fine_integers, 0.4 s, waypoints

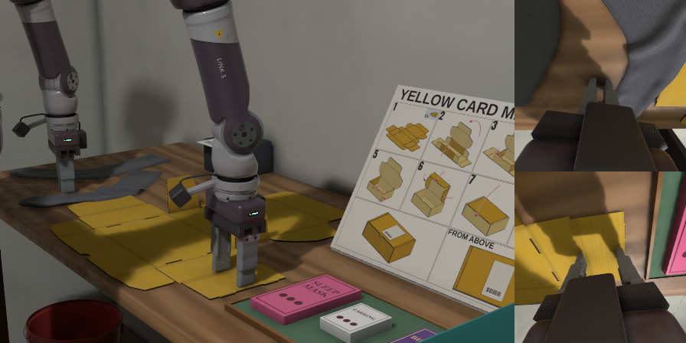R 454 -189 17, 0 7 -100, 1 -100 -7, 57. L 432 421 15, 0 0 -100, -19 -98 0, 16. Base. Camera -161 -1139 475, 55 79 -26, 82 -57 -1
45412,-18943,1707,-30760,-125,49,5683,43226,42098,1450,-31239,3005,-32,1611,0,0,0

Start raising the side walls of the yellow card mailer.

45415,-18949,1597,-30713,-114,60,5695,46102,39670,4623,-30614,7009,-24,3411,7,7,0
